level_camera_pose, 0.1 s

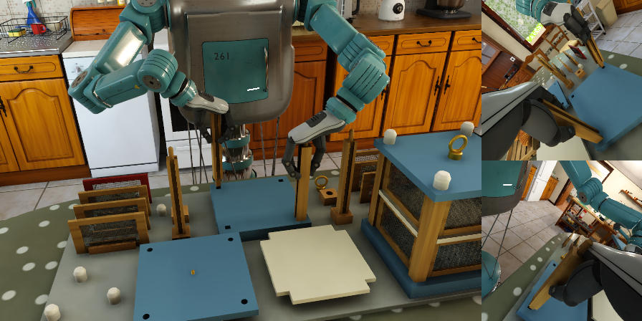R -71 405 863, 5 99 12, 98 -7 19, 10, tips 16 31 124, 22 57 125, 5 56 124. L 122 423 721, -5 100 -6, 98 6 20, 16, tips 16 -29 124, 20 -60 125, 4 -61 124. Base. Camera 591, -1 48 88, 100 3 0
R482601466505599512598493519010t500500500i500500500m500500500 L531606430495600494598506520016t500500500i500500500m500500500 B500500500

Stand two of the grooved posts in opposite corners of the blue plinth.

R483602465504599513598493519000t501517494i498487495m500498499 L531612431495600495598506520002t501480494i500511496m500503499
